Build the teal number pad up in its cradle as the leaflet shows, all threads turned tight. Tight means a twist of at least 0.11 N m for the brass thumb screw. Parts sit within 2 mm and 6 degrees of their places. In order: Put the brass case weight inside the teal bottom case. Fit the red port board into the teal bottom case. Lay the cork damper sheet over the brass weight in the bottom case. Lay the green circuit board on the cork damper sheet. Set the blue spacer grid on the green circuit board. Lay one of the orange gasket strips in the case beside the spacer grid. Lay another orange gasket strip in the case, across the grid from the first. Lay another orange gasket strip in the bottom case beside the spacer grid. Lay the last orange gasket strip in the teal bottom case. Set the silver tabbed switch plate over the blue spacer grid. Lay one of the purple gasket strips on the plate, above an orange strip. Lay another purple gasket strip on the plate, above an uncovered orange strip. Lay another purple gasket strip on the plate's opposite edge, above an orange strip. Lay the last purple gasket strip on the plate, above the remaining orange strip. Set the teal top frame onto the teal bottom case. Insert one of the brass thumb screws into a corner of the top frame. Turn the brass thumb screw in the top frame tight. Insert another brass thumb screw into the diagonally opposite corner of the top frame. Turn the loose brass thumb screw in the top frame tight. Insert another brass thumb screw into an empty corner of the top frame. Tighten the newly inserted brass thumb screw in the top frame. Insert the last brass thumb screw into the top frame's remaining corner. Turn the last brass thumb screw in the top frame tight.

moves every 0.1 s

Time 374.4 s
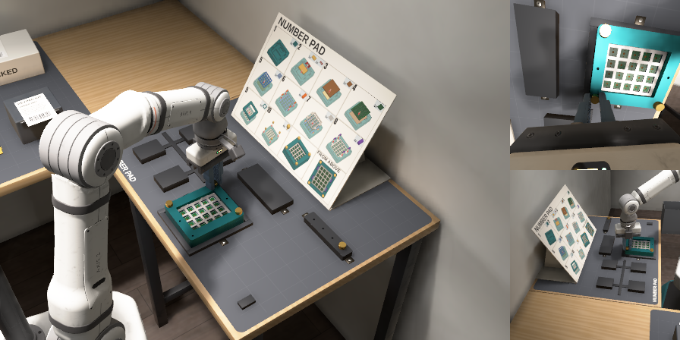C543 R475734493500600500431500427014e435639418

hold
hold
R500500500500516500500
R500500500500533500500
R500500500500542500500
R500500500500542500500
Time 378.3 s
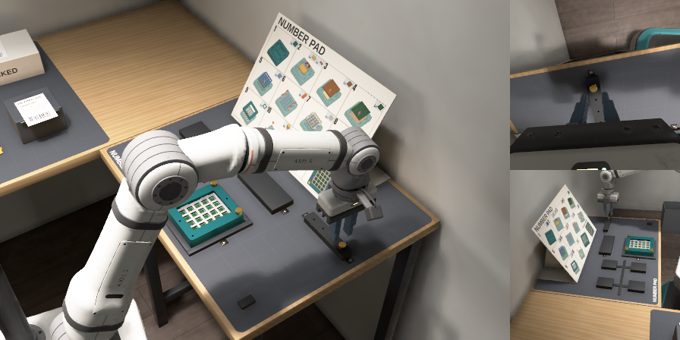C543 R544731452499600500413500450023e463647414

R507513496500492499500
R502510499
R499506500500499500500
hold
hold
hold
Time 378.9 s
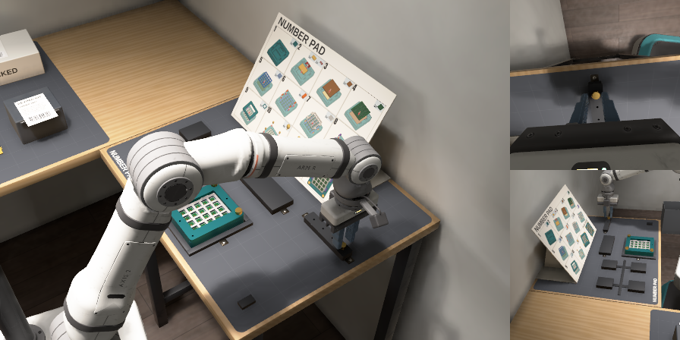C543 R545734452500600500416500445023e465648414

R500504500499500500500
R499508499
R499508499
R499504499
hold
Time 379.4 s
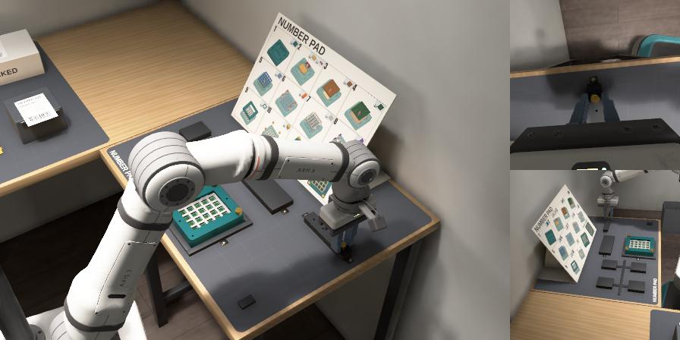C543 R545737451500600500416500445023e466648414

hold
R500500500500501500484
hold
hold
hold
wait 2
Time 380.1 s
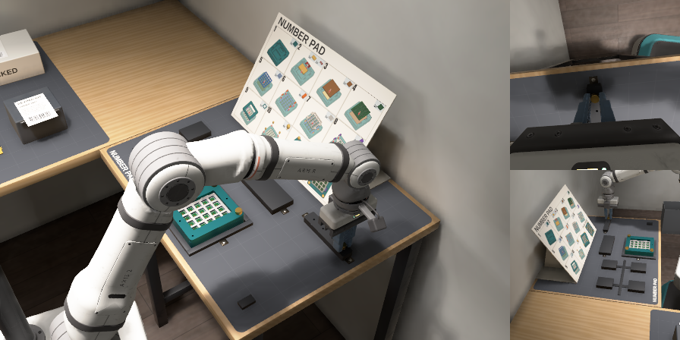C543 R545737451500600500416500446014e466648414

R500491500
R500482500500498500500
R497476500500492500500
R491477501500483500500
R472478502500473500500
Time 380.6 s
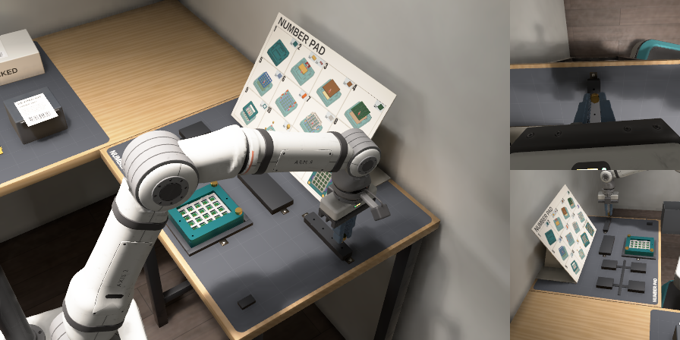C543 R544729452500600500423500436014e462646413

R453481502500465500500
R441488502500461500500
R439496503500461501500
R438500503500461501500
R438500503500460501500
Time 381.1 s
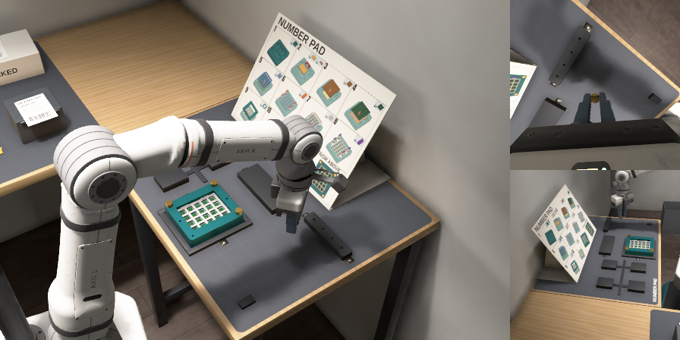C543 R518724453501600500473500404014e440638406

R438499503500460501500
R439500504500461501500
R438500503500461501500
R439500503500461501500
R446501503500460501500
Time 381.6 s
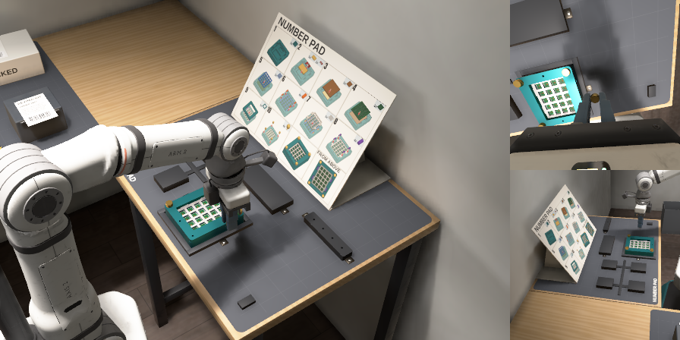C543 R483724455501600500550499413014e420636393

R454502502500460501500
R466506502500461501500
R477508502500463501500
R489510501500474501500
R496509500500487501500
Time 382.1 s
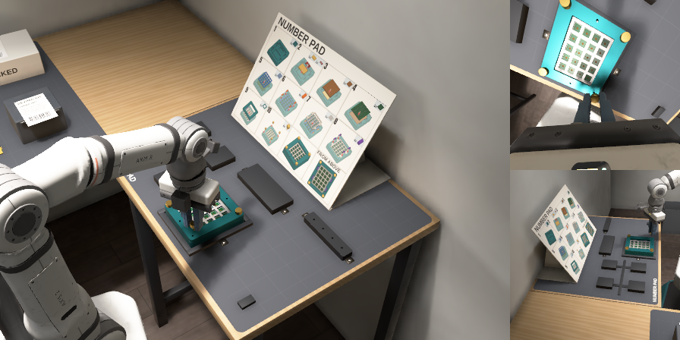C543 R467727456500600500592500461014e415637385

hold
R500502501500499500500
R500500500
hold
hold
R500502499
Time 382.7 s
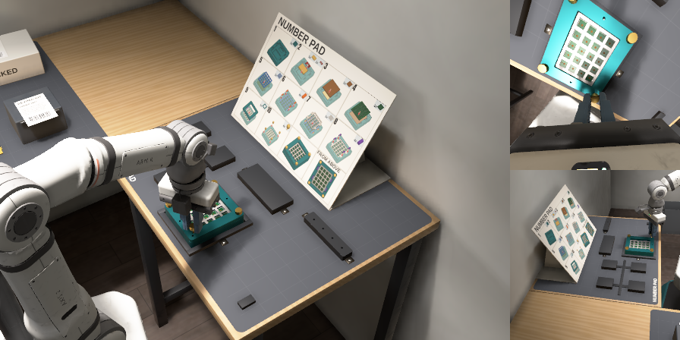C543 R467729456500600500594500465014e415636386

R499503497
R499503498
R499502499
R500504500
R500505500
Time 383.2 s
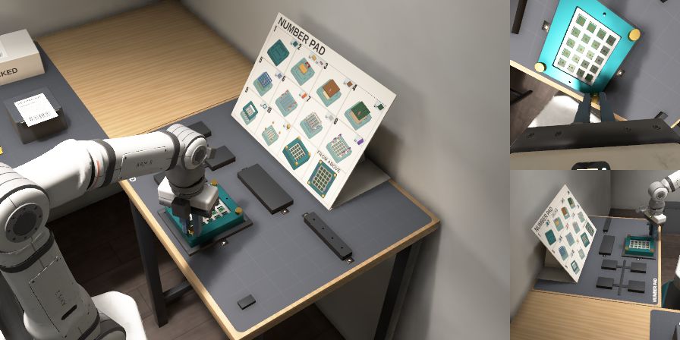C543 R466730455500600500594500465014e415636386

R500506500
R500506500
R500505500
hold
R500500500
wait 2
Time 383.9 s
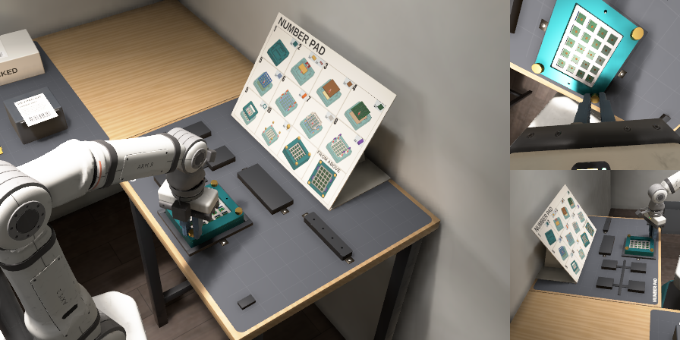C543 R466732456500600500594500465014e416636386

hold
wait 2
R501500500500523500500
R501500500500545500500
R501500500500554500500
R501500500500555500500
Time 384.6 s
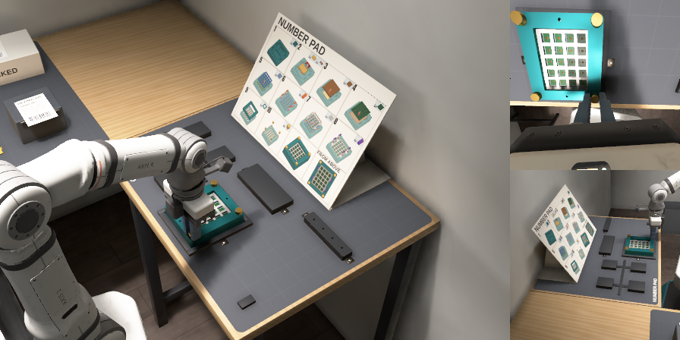C543 R466732456500600500557500418014e416636387

R501500500500556500500
R501500499499556500500
R501500499499555500500
R501500499500555499500
R501500499500555499500
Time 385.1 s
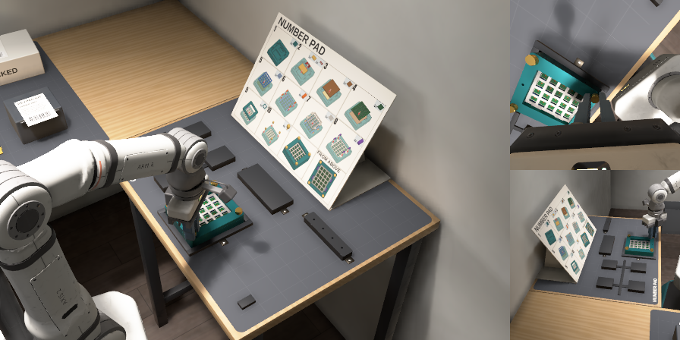C543 R466733456500600500462500408014e416636387

R501500499499556499500
R501500499499556500500
R501500499500555500500
R501500499500555500500
R501500499499556499500
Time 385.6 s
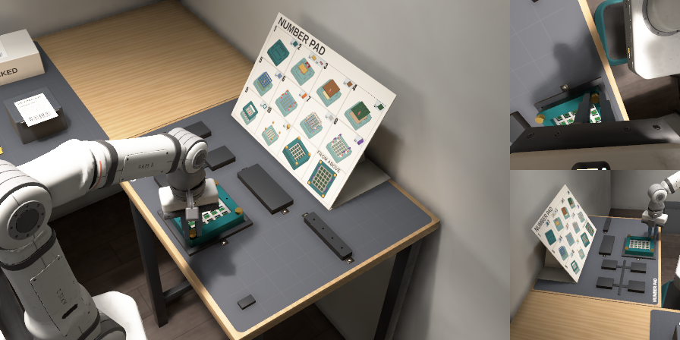C543 R466733456500600501402500483014e416636387

R500500499499556499500
R500500499499552500510
R500500499500533500507
hold
hold
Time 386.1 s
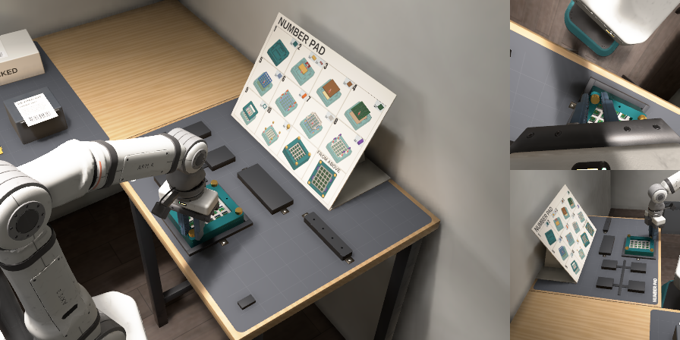C543 R466733455500600500409500541021e416636387

R501500500500496500500
R500500500500477500500
R500500500500456500500
R500500500500445500500
R500499500500442500500
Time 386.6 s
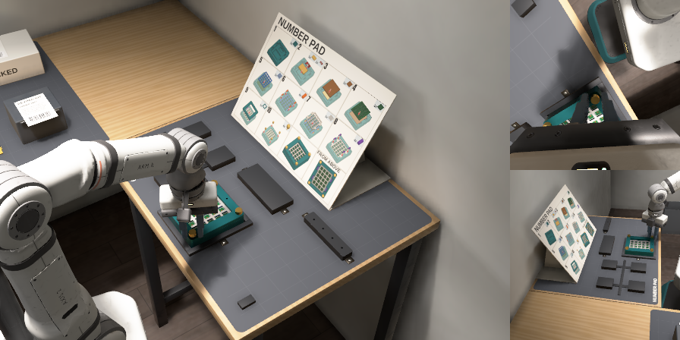C543 R466733455500600500402500479021e416636387

R500499500500442500500
R500500500500442500500
R500500500500442501500
R500500500500442501500
R500500500500443500500
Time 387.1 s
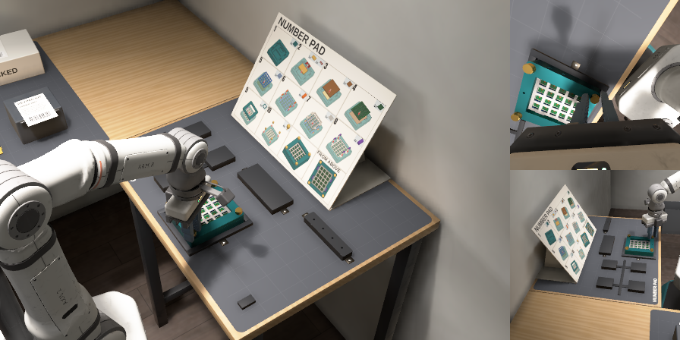C543 R466733455500600500470500405021e416636387

R500500500500443500500
R500500500500442500500
R500500500500442500500
R500500500500443500500
R500500500500443501500
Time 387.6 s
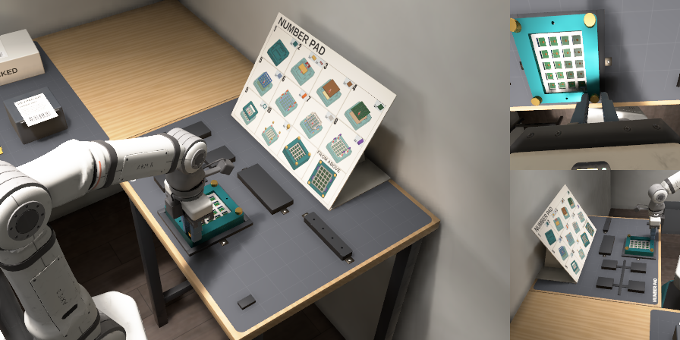C543 R466733455500600500567500426021e416636386

R500500500500442501500
R500499500500442500500
R500499500500442500500
R500500500500442500500
R500500500500443500500
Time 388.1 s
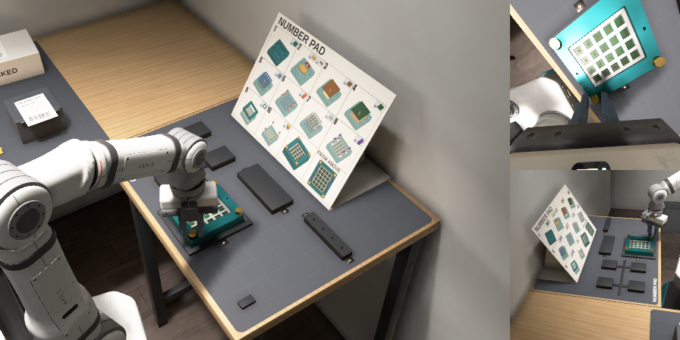C543 R466733456500600500598500521021e416636387

R500500500500443500500
R500500500500442500500
R500500500500442500500
R500500500500442500500
R500500500500442501500
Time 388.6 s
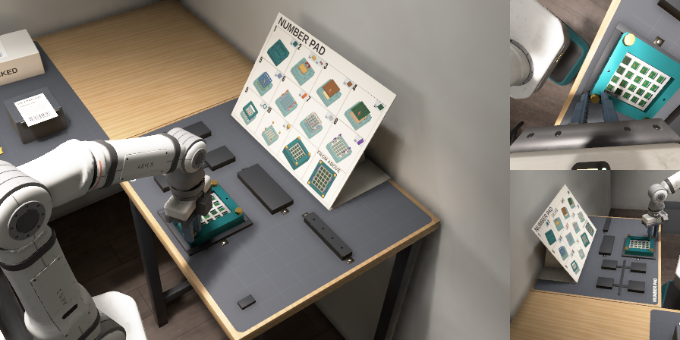C543 R466733456500600500530500595021e416636387

R500500500500443501500
R500500500500443500500
R500500500500442500500
R500500500500446500500
R500499500500466500500
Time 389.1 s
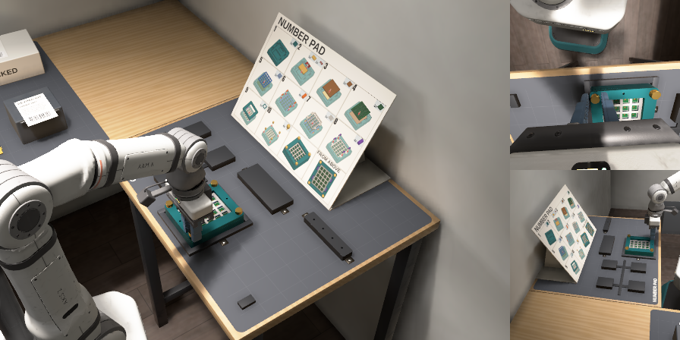C543 R466733456500600500437501578021e416636387

R500499500500487500500
hold
R500500500500500500486
hold
hold
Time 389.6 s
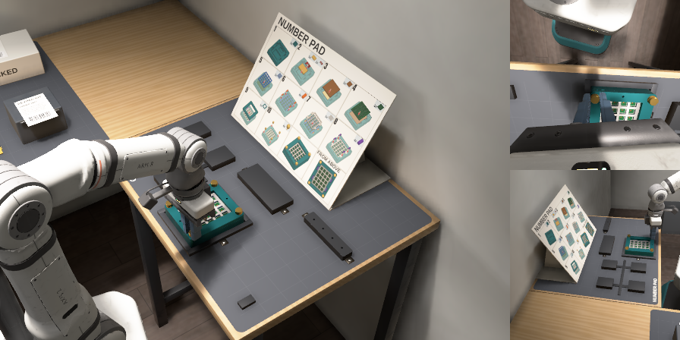C543 R466732456500600500433501574015e416636387

hold
hold
hold
R500500499500523500500
R500500499500546500500
R500500499500557500500
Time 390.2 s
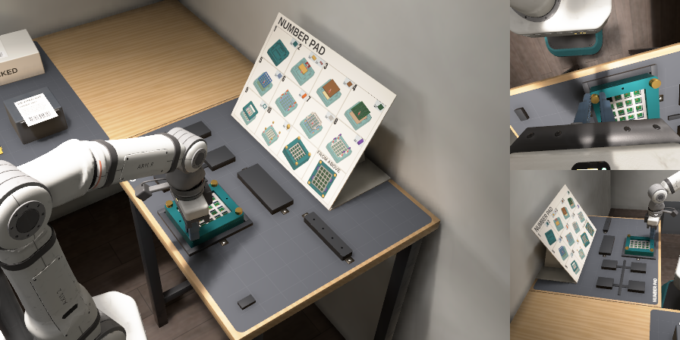C543 R466733456500600500469500595014e416636387

R501500499500558500500
R501500499500558500500
R501500499499558499500
R501500499499558499500
R501500499499558500500
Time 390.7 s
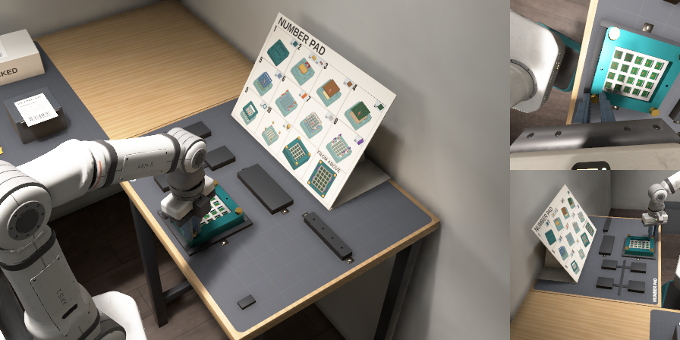C543 R466733456500600500567500574014e416636386

R501500499500558500500
R501500499500558500500
R501500499499558500500
R500500499499558500500
R500500499499558500500
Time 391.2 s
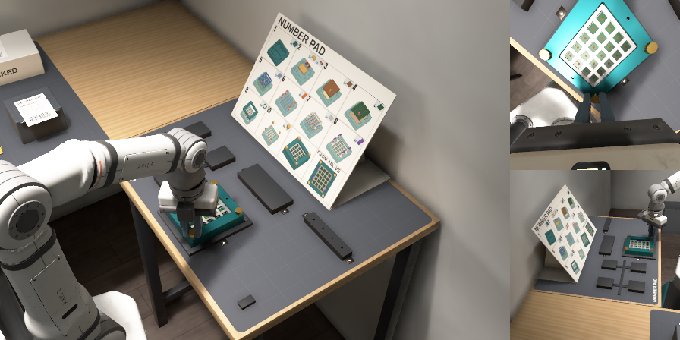C543 R466733456500600500598500479014e416636387

R500500499500558500500
R500500499500558500500
R500500499499558500500
R500500499499558500500
R500500499500558500500
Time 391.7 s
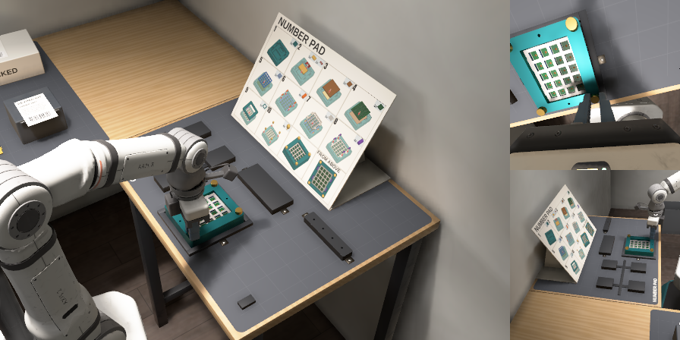C543 R466733456500600500530500405014e416636387

R500500499500557500500
R500500499499557500500
R500500499499558500500
R500500499499558499500
R500500499499557500500
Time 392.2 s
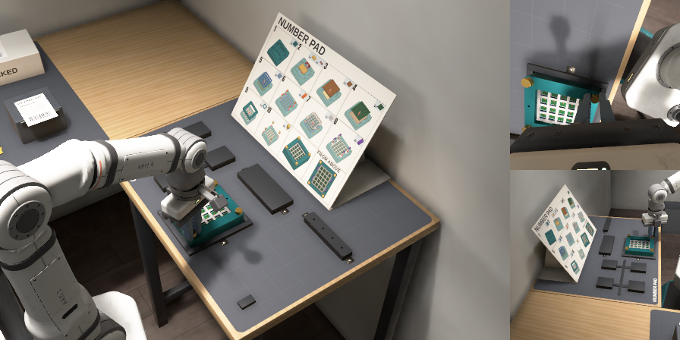C543 R466733456500600500433500426014e416636387

R500500499500557500500
R500500499500558500500
R500500499499558500500
R500500499499557500500
R500500499499553500510
